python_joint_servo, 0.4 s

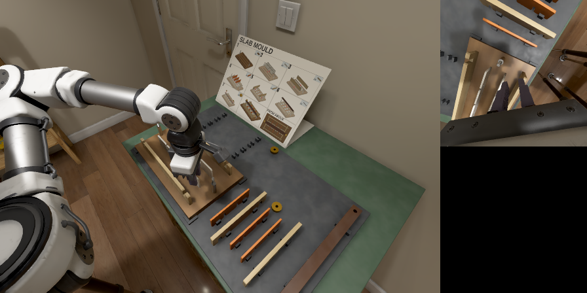R joints -83 108 73 137 66 88 -5, 541 51 139, 0 1 -100, -79 -62 -1, 21. Torso joints 602. Base. Camera 412 -240 596, 40 53 -74, 77 -64 -4
arm.servo_j([-1.443, 1.887, 1.281, 2.397, 1.154, 1.536, -0.084])
arm.gripper.move(0.021)
torso.move(0.602)
base.move(0.000, 0.000, 0.000)

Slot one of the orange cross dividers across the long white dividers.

arm.servo_j([-1.191, 1.908, 1.316, 2.361, 1.161, 1.510, -0.617])
